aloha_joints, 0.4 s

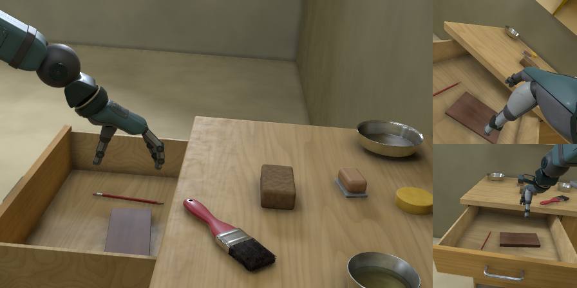R joints 80 5 117 20 12, 166 -497 193, 13 -1 -99, 0 -100 1, 96, tips 15 -13 123, 21 106 124, 4 106 125. Torso joints 471. Camera -830 -566 695, 90 -9 -42, -7 -100 6
[1.403, 0.082, 2.041, 0.348, 0.208, 1.00, 0.015, -0.013, 0.123, 0.021, 0.106, 0.124, 0.004, 0.106, 0.125, 0.471]

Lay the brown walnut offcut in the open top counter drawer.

[1.402, 0.055, 1.999, 0.419, 0.208, 1.00, 0.015, -0.013, 0.123, 0.021, 0.106, 0.124, 0.004, 0.106, 0.125, 0.471]
